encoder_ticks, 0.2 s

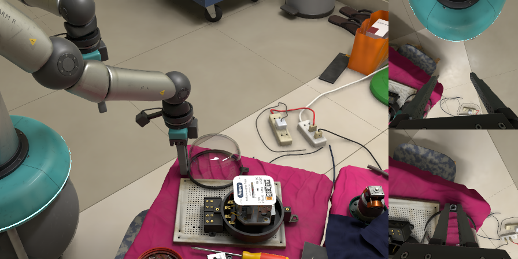R joints 31 9 -29 35 19 -62 42, 418 -206 18, 2 -8 -100, 50 86 -6, 16. L joints 30 11 -70 98 32 -98 71, 275 -40 168, 0 0 -100, 0 100 0, 80. Torso joints 24. Camera 122 -920 853, 30 67 -68, 90 -43 -2
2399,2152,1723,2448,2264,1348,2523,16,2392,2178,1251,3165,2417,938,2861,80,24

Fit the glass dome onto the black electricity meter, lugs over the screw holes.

2385,2162,1724,2488,2262,1324,2533,0,2392,2179,1251,3166,2417,938,2862,80,24
